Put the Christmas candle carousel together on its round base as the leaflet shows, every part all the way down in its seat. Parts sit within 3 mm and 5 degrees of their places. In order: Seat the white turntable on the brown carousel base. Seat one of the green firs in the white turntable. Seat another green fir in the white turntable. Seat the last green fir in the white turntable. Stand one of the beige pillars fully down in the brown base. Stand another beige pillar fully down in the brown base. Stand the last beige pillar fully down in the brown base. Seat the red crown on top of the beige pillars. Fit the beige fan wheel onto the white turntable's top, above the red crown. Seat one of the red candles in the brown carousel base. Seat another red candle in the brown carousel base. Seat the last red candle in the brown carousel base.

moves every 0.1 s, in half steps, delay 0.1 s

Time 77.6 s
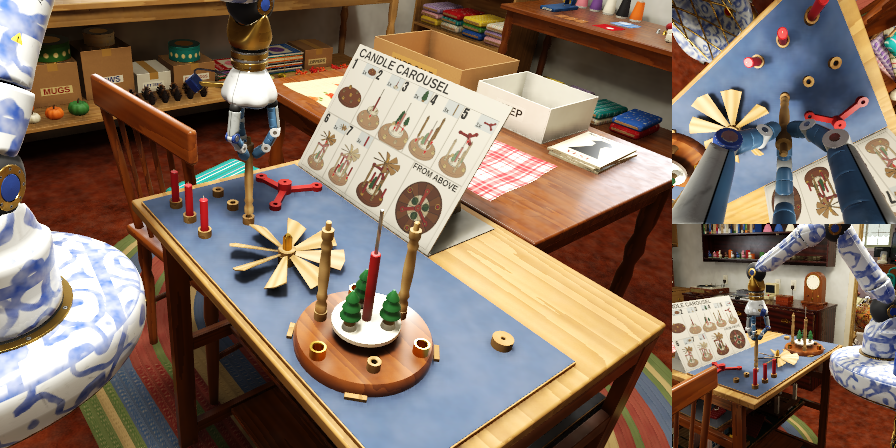C531 R471607487500600500548500588009t500487646i511506646m489507646e424507432

R511434479
R524436449
R536442418
R542452398e498468437
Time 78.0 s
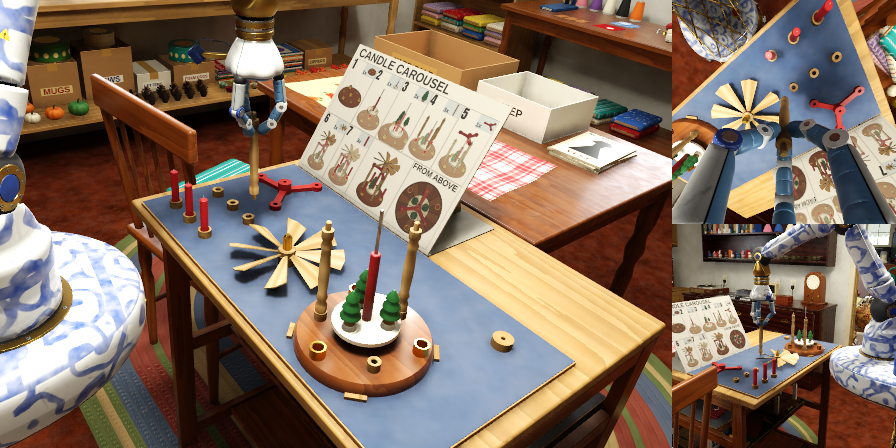C531 R476594476500600500548499588009t500487646i511506646m489507646e424501421

R544462390
R540472386
R538478382
R535484380
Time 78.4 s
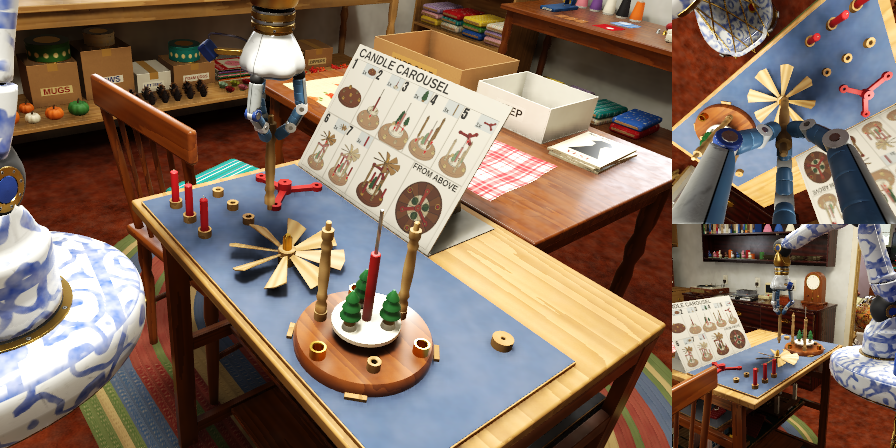C531 R484587451500600501548499588009t500487646i511506646m489507646e423495406

R533488378
R535490380i475487482m523485483
R537494379
R543500381496500500500
